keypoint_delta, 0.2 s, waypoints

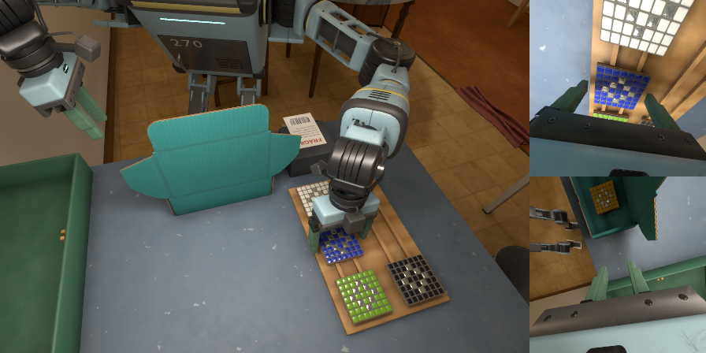R -293 374 387, 20 98 2, 20 -2 -98, 35. L 164 568 258, 6 98 -20, 96 0 28, 100. Base. Camera 1404, 1 81 59, 100 -2 0

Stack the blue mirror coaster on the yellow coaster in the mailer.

R501500501 L501504500499500498499501501 B500500500
